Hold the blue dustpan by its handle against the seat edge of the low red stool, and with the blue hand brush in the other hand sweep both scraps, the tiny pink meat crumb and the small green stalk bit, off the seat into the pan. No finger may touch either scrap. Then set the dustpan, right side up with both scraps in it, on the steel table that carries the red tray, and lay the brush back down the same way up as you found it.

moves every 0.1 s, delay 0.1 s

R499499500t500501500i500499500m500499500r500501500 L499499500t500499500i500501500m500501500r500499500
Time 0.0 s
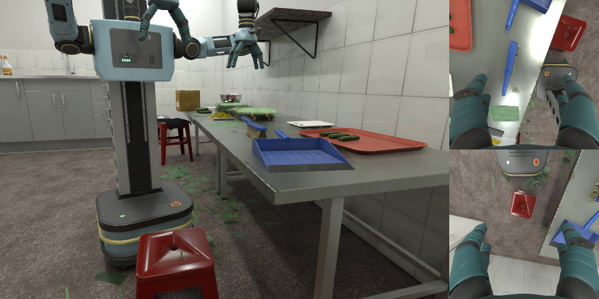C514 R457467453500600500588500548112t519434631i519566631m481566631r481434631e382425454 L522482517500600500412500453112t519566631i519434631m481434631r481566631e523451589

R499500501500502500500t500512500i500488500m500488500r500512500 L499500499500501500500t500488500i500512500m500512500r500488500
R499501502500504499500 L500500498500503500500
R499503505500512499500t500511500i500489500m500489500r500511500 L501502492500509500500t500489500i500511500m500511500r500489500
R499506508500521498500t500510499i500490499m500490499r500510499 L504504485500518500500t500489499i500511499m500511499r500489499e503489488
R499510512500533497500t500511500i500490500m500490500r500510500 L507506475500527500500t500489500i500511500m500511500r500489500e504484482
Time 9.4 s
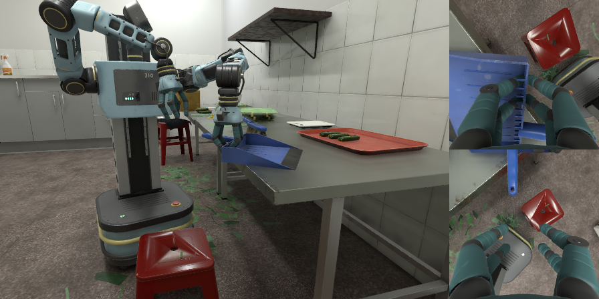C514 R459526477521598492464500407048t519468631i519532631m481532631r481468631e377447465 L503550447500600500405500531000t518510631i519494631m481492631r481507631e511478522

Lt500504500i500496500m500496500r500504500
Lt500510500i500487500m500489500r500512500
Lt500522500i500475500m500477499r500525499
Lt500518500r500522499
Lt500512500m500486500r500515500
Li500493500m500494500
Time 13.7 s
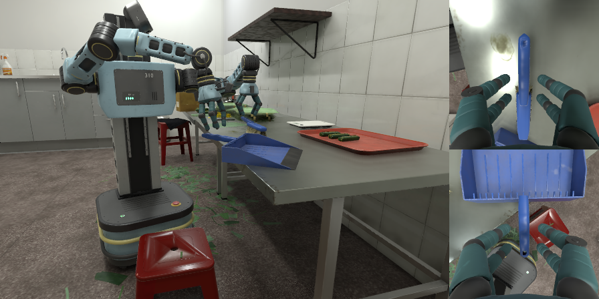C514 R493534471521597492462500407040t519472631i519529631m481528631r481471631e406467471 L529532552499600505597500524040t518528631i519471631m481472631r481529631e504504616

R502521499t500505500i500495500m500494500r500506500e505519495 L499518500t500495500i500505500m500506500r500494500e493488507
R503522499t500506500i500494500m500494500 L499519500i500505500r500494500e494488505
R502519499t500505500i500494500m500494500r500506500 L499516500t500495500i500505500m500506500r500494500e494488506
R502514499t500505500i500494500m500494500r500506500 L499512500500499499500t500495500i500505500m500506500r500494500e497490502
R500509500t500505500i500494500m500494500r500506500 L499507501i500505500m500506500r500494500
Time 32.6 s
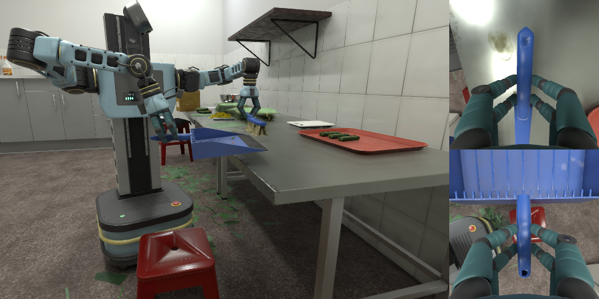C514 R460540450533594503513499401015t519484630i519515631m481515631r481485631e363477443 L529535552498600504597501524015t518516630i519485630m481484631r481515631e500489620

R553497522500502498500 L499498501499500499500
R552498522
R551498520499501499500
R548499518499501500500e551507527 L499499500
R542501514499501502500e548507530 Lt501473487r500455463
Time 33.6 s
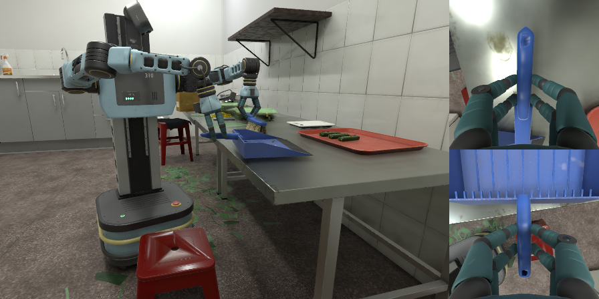C514 R496542462526597502510499401015t519484630i519515631m481515631r481485631e405482462 L529535552498600503597501524015t519516630i519485630m481484631r481515631e499489620

R504505500499500501500
R502503500
hold
R499500500
hold
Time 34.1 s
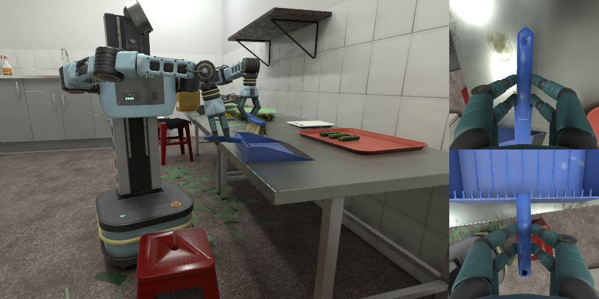C514 R498544463523597501510499401014t519484630i519515631m481515631r481485631e409485466 L529535552498600503597501524015t519516630i519485630m481484631r481515631e499489620

hold
R499499500499500500500
hold
L498498500
hold
hold
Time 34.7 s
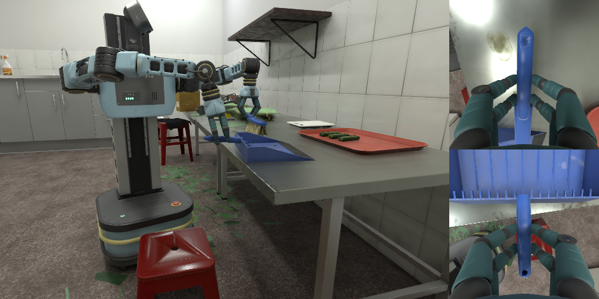C514 R498544462523597501510498401014t519484630i519515631m481516631r481485631e409485466 L529535552498600503597501524015t519516630i519485630m481484631r481515631e499489620

hold
R499499500500500500500t500522490i500463474m500463476r500535478
Rt500508498i500485494m500486495r500513495
Rt500499500i500501500m500501500r500499500
Rt500497500i500503500m500503500r500497500
Rt500495500i500505500m500505500r500495500
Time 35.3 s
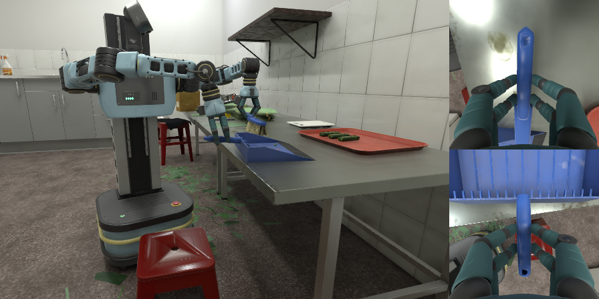C514 R498544462523597501510499401017t519483631i519517631m481517631r481483631e409485466 L529535552498600503597501524015t519516630i519485630m481484631r481515631e499489620

Rt500483499i500517499m500517499r500483499
Rt500479500i500521500m500521500r500479500
Rt500484500i500517500m500517500r500483500
Rt500493500i500509500m500509500r500491500
hold
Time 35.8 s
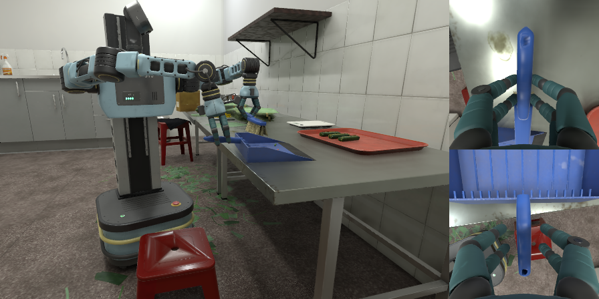C514 R498544462523597501510498401055t519463631i519535631m481535631r481465631e409485466 L529535552498600503597501524015t519516630i519485630m481484631r481515631e499489620

L498499500
L498501500
L498503500
R498497501 L499507500499499499500
R497493500 L498510499
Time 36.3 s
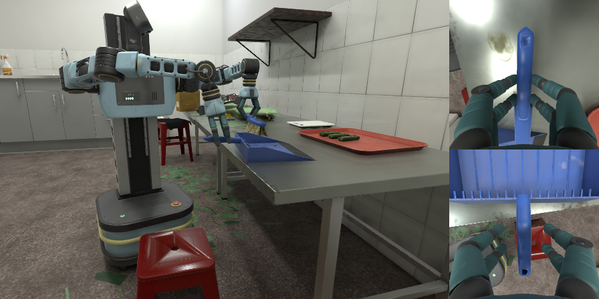C514 R498544462523597501510498401059t519462631i519538631m481538631r481462631e409485466 L529536552498600503597501524015t519516630i519485630m481484631r481515631e499489620

R496485500 L498510499
R494477500 L498509500500500499500
R493471500 L499506500
R493470501 L499504500
R494475500 L499501500
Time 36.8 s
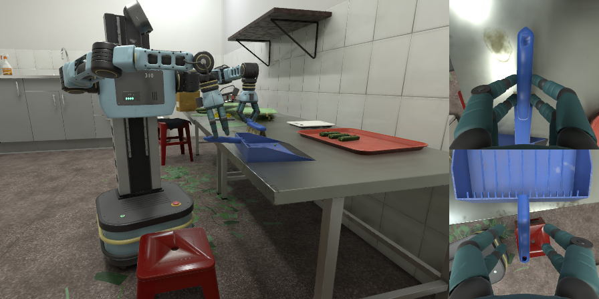C514 R497536462523597500510498401059t519462631i519538631m481538631r481462631e407482465 L528540552499600504597500525015t519516630i519485630m481484631r481515631e499488620

R496483500
hold
R498496501
R499498501
hold
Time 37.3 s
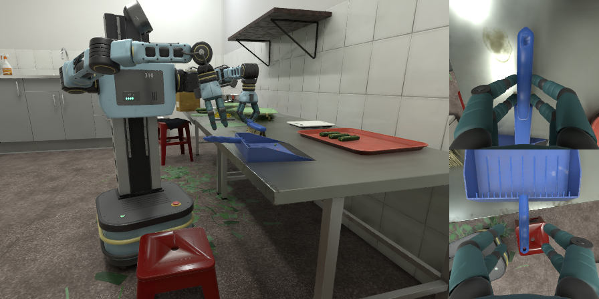C514 R496531462523597501510498401059t519462631i519538631m481538631r481462631e406479465 L528541552499600504597500525015t519516630i519485630m481484631r481515631e499488620

hold
hold
hold
R498499500
R497500500
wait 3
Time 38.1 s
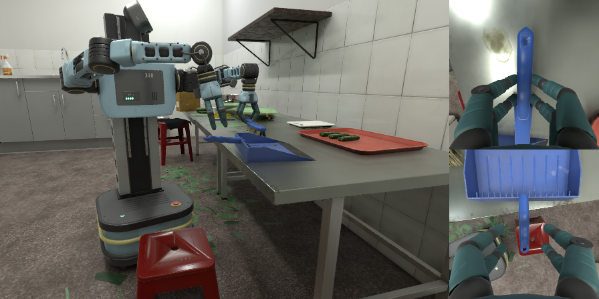C514 R495531462523597501510498401059t519462631i519538631m481538631r481462631e406479464 L528540552499600504597500525015t519516630i519485630m481484631r481515631e499488620

R495499499 L499499500500500500500t500479491i500536476m500537476r500463475
R490497499e493493494 Lt500493497i500514494m500514494r500485494
R480494498 L499499500t500501500i500499500m500499500r500501500
R470490497 Lt500503500i500497500m500497500r500503500
R461488496 L499498500t500505500i500495500m500495500r500505500
R457487495 L499495500t500518500i500482500m500483500r500519499
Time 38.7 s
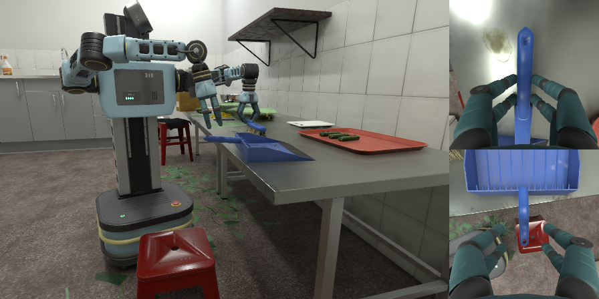C514 R490530462523597500510498401059t519462631i519538631m481538631r481462631e400475460 L528541552499600504597500524020t519518630i519482631m481482631r481517631e499488620

R457486495 L499487501t500521500i500478500m500479500r500522499
R459487496e464486484 L499479501t500515501i500483500m500484500r500517500e503504499
R468490497 L499470501i500491500r500508500
R477493498 L500464500e505499497
L499462500e504488495
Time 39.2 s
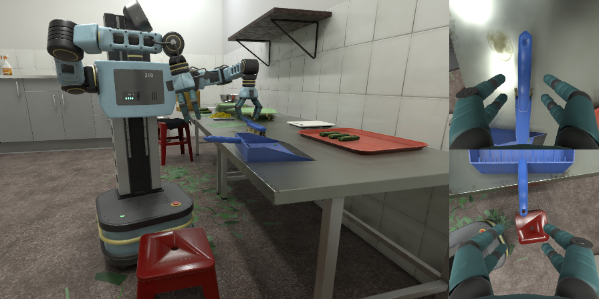C514 R473524460524597500510498401059t519462631i519538631m481538631r481462631e384469451 L528534552499600504597500525059t519538631i519463631m481463631r481538631e499489620

R494498500 L499463500e502483496
L499472500e500484498
L499482500e500487497
hold
hold
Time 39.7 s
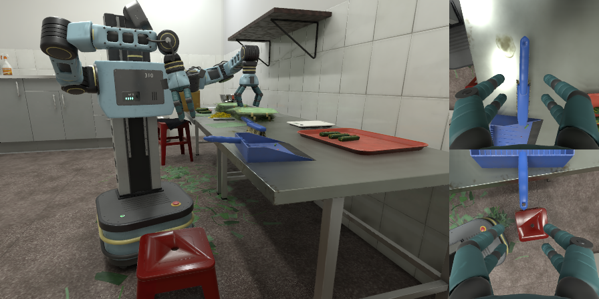C514 R470524460523597500510498401059t519462631i519538631m481538631r481462631e382469450 L528521552499600504597500525060t519538631i519462631m481462631r481538631e500484619

hold
hold
hold
hold
hold
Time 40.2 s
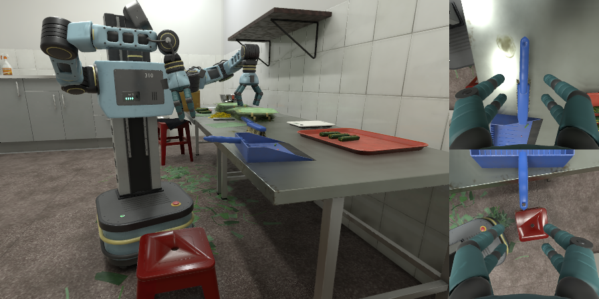C514 R470524460523597501510498401059t519462631i519538631m481538631r481462631e382469451 L528521552499600504597500525060t519538631i519462631m481462631r481538631e500483619

hold
hold
hold
hold
